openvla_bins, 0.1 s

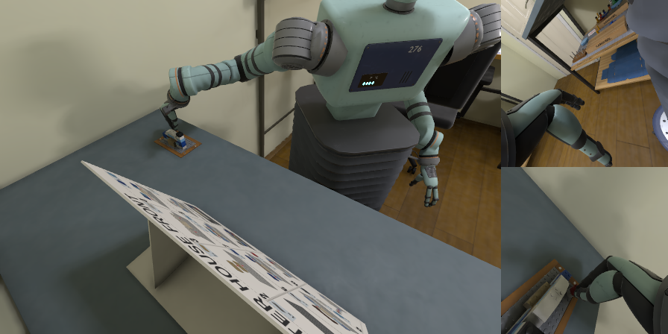R -258 -135 820, 3 73 68, -78 -41 48, 0, tips 13 34 105, 14 42 105, 5 37 60. L 628 100 907, 4 73 69, -12 -68 73, 81, tips 13 10 103, 18 -89 104, 3 -90 105. Base. Camera 1286, -4 -73 -68

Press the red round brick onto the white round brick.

128 130 130 128 128 128 0 128 128 128 128 128 128 128 128 127 128 128 128 128 128 128 255 128 128 128 128 128 128 128 128 128 128 128 128
